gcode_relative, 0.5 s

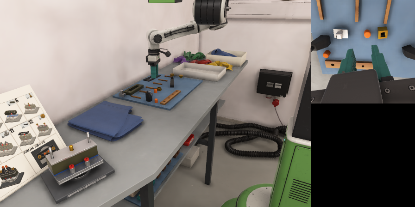R 706 -205 978, 0 1 -100, 25 -97 -1, 32. Base. Camera 36 898 1397, 47 -77 -42, -86 -51 -3

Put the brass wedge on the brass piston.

G91 G1 X6.0 Y-45.7 Z-22.5 A-0.2 B-0.2 C-3.7 S31.8
